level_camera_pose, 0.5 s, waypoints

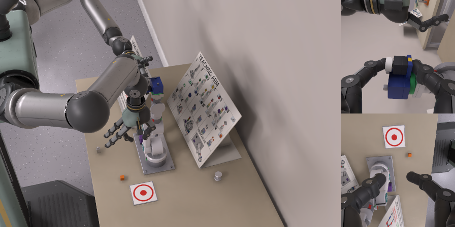R -82 1113 995, -1 100 0, -97 0 -25, 29, tips 0 -27 145, 23 103 129, 0 20 146, -23 100 132. L -57 1011 1149, 42 0 -91, 1 100 0, 29, tips 0 26 145, 23 -102 130, 0 -20 146, -23 -101 130. Base. Camera 1432, 2 71 71, 100 -3 0
R480778499499600500403500475029t500500500i500500500m500500500r500500500 L486753537542500409501600500029t500500500i500500500m500500500r500500500 B500500500

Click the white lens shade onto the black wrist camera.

R480778499499600500403500475031t500502501m500503501r500503497 L486753537542500409500600501011t500462480i500512509m500548466r500512510
